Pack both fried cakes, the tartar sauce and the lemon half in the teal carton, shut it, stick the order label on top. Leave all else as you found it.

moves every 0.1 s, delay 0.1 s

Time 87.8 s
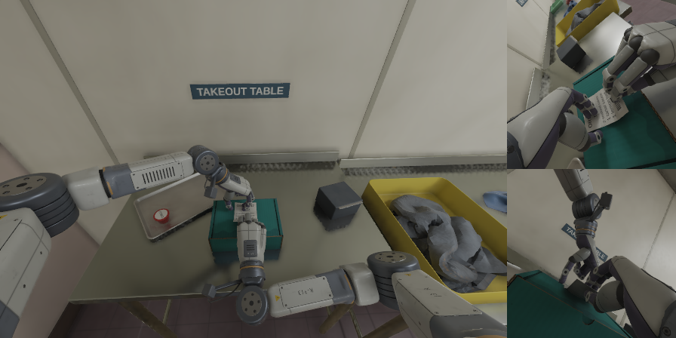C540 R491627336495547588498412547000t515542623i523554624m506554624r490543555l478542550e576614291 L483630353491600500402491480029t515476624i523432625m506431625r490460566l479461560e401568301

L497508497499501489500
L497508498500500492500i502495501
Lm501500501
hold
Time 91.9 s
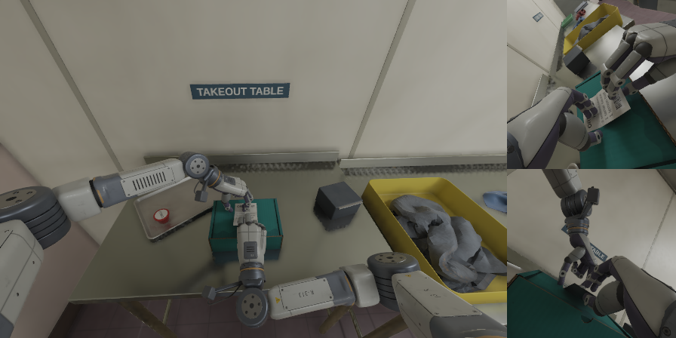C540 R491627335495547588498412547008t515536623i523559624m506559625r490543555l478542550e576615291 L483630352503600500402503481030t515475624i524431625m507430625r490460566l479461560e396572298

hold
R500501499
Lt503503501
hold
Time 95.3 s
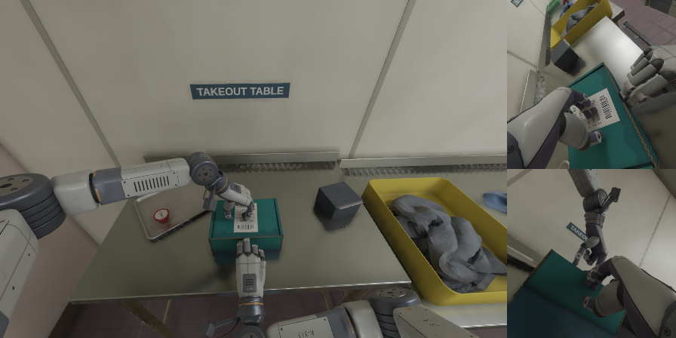C540 R490641321495547588498412547015t515532624i523561625m506562625r490540566l479539559e575626276 L484630343488599500403488481030t516476625i524430625m506431625r490460566l479461560e397566299

L500502491
Ri501503501 L500502491
L500502491
L500502491
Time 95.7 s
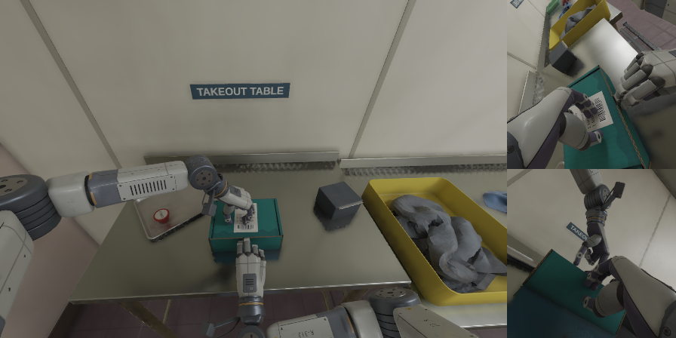C540 R490641322495547588498412547015t515532624i523561625m506562625r490540566l479539559e575626276 L484630339488599500403488480030t516476625i524430626m506430625r490460566l479461560e396566298

L500502491
L500502491
L499502492i500499500
Ri500504501 L500502494
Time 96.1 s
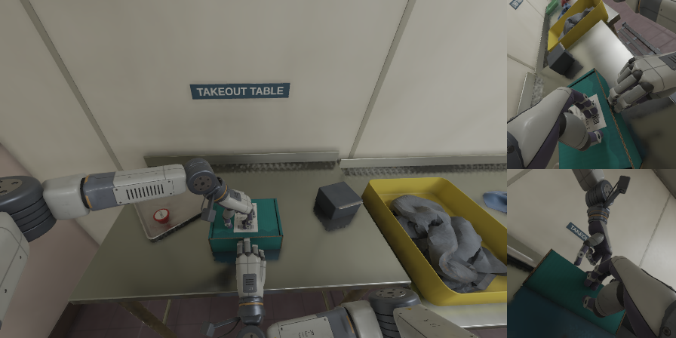C540 R490641322495547588498412547015t515532624i524561625m506562625r490540566l479539559e575626276 L484630336488599500403488480030t516476625i524430626m506430625r490460566l479461560e394566297

L500502496
L500500498i501500500
L499496499
L500493500
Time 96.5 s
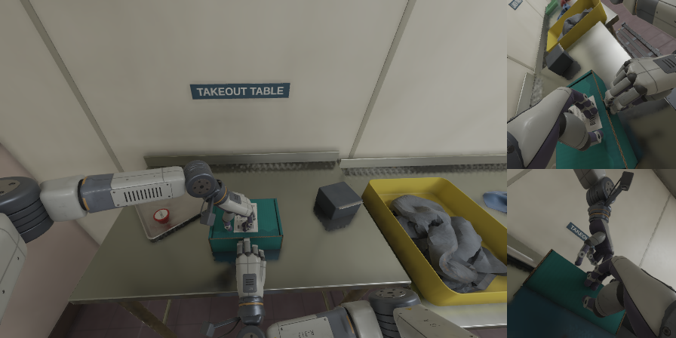C540 R490641321495547588498412547015t515532624i523562625m506562625r490540566l479539559e575626276 L484630334488599499403488481030t516476625i524430626m506430625r490460566l479461560e393566297

L500493501
Ri501503501 L500496500i499500500
hold
hold
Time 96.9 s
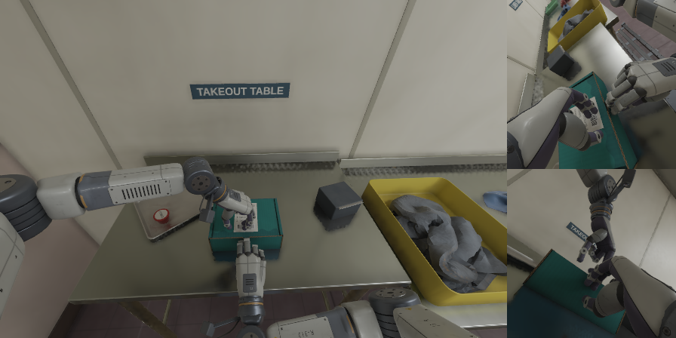C540 R490641322495547588498412547015t515532624i524563626m506562625r490540566l479539559e575626276 L484628334488599499403488481030t516476625i524430626m506430625r490460566l479461560e393565297

L500500501
Ri500502500
hold
R500500500t500493501i500508500m500507501 L500499500t499505500i500495500m500495500
R500499497t500482500i501521499m500517500 L500495500t499517500i500483500m500483500
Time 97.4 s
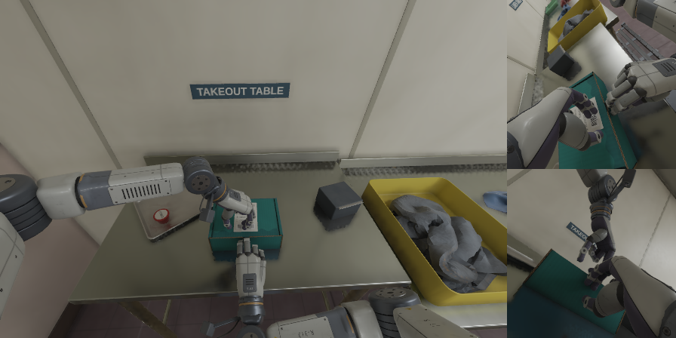C540 R490641322495547588498412547016t515532624i524564626m506562625r490540566l479539559e575626276 L484628334488599499403488481030t516476625i523430626m506430625r490460566l479461560e393565297

R502497494t500484500i500523499m500516500 L498489500t499524500i500477500m500476500
R506491492i499520498e506497502 L492483500e493488497
R511485492 L486478500t500510499
R519480495i500497500 L478478499
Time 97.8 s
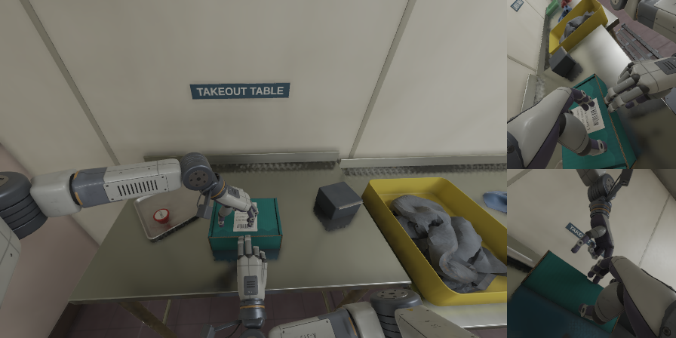C540 R492638319495547588498412547053t515515624i523588624m506579625r490540566l479539559e578625276 L482622334488599499403488480077t514499625i524407626m506407626r490460566l479461560e390560295

R527477498i500491501e530494489 L471481498i500499500
R533475501 L468483498
R536474501i500495501 L468483498
R538474502 L468482499
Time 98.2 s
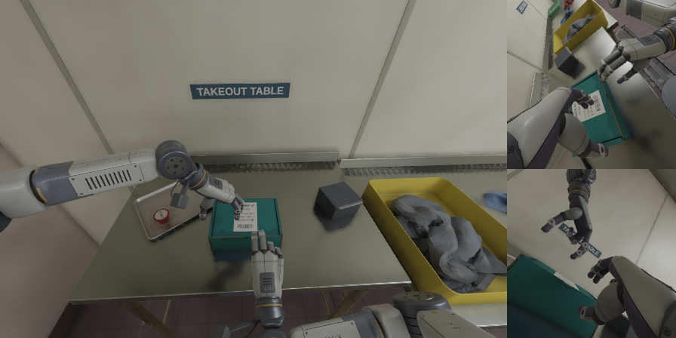C540 R502629318495547588498412547051t515514624i523581625m506580625r490540566l479539559e588622273 L471615333488599499403488481079t515500624i524406626m506405625r490460566l479461560e383558289

R538475503 L469483499
R537475503e538472496 L470484499
R536476503e536470495 L473486499
R529481502e529475493 L481490500
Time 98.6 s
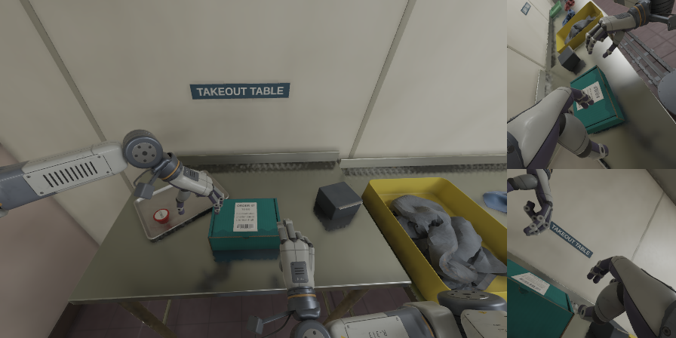C540 R521617319495547588498412547050t515514624i523579625m506580625r490540566l479539559e609608271 L456606332488599499403488481080t515500624i524406626m506405625r490460566l479461560e374556279

R522486501e521481493 L489494500
R512493501
R504498501 L499500500
R501499501
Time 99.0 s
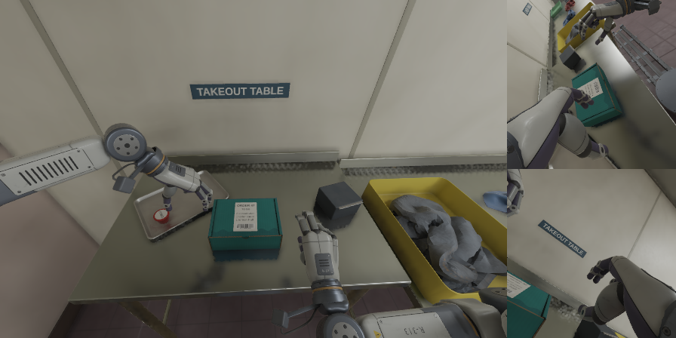C540 R529612320495547588498412547050t515514624i523579625m506580625r490540566l479539559e615603269 L452604332488599499403488481080t515500624i524406626m506405625r490460566l479461560e372555277

hold
R500500500
hold
hold
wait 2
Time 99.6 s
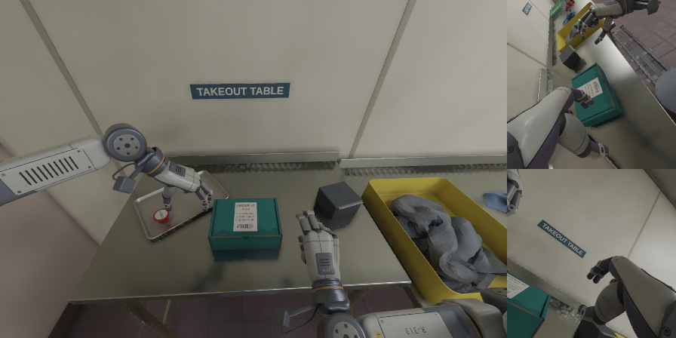C540 R529611320495547588498412547050t515514624i523579625m506580625r490540566l479539559e615603269 L452604332488599499403488481080t515500624i524406626m506405625r490460566l479461560e372555277

R500500499
hold
hold
hold
hold
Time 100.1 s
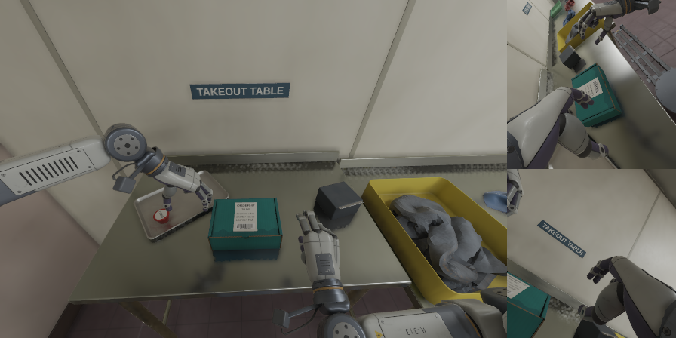C540 R529611320495547588498412547050t515514624i523579625m506580625r490540566l479539559e615603268 L452604332488599499403488481080t515500624i524406626m506405625r490460566l479461560e372555277

hold
hold
hold
hold
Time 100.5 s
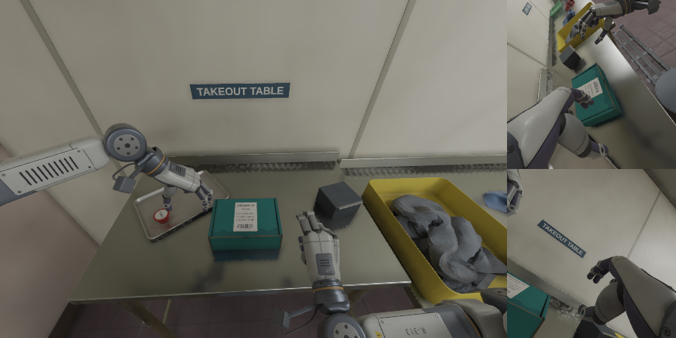C540 R529611320495547588498412547050t515514624i523579625m506580625r490540566l479539559e615603268 L452604332488599499403488481080t515500624i524406626m506405625r490460566l479461560e372555277

hold
hold
hold
hold
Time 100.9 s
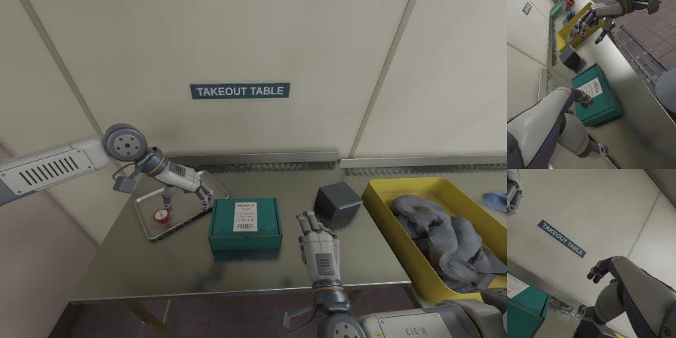C540 R529611320495547588498412547050t515514624i523579625m506580625r490540566l479539559e615603268 L452604332488599499403488481080t515500624i524406626m506405625r490460566l479461560e372555277

done
